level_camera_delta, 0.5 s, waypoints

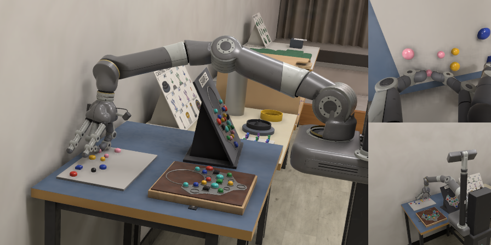R -242 669 1807, -7 99 -12, -44 -14 -89, 8, tips 0 -18 158, 30 124 157, 0 14 161, -30 125 157. Camera 1525, 2 29 96, 100 -8 0

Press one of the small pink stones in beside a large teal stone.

R502487499500500500492t500501498i500493506m500495497r500490508
